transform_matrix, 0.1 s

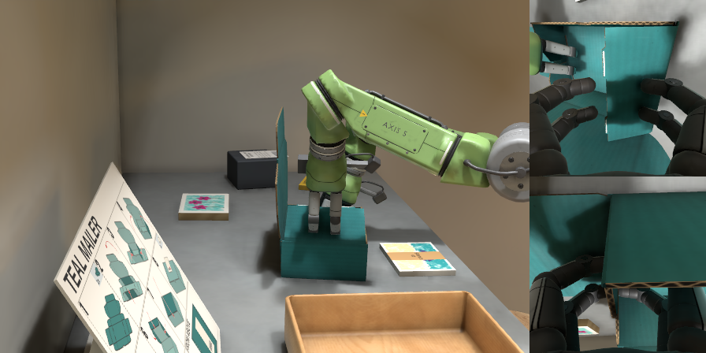R 542 -139 4, 34 5 -94, -14 99 0, 0, tips 19 -9 127, 18 6 127, -18 6 130, -18 -8 132. L 515 39 103, 6 -41 -91, -12 90 -41, 46, tips 19 31 130, 18 -31 131, -18 -31 131, -18 33 131. Base. Camera 353 1311 517, 20 -94 -26, -98 -21 2
right matrix: -0.928 -0.139 0.345 0.542 -0.131 0.990 0.047 -0.139 -0.348 -0.001 -0.938 0.004; gripper: 0.000; thumb: 0.019 -0.009 0.127; index: 0.018 0.006 0.127; middle: -0.018 0.006 0.130; ring: -0.018 -0.008 0.132
left matrix: -0.991 -0.123 0.056 0.515 -0.135 0.902 -0.411 0.039 0.000 -0.415 -0.910 0.103; gripper: 0.046; thumb: 0.019 0.031 0.130; index: 0.018 -0.031 0.131; middle: -0.018 -0.031 0.131; ring: -0.018 0.033 0.131
base: 0.000 0.000 0.000

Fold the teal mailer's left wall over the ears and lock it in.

right matrix: -0.924 -0.139 0.357 0.540 -0.129 0.990 0.051 -0.138 -0.360 0.002 -0.933 -0.011; thumb: 0.019 0.005 0.120; index: 0.018 -0.015 0.114; middle: -0.018 -0.015 0.113; ring: -0.018 0.015 0.113
left matrix: -0.991 -0.128 0.040 0.517 -0.134 0.944 -0.302 0.026 0.001 -0.305 -0.952 0.091; thumb: 0.018 0.031 0.130; index: 0.018 -0.030 0.131; ring: -0.018 0.031 0.131
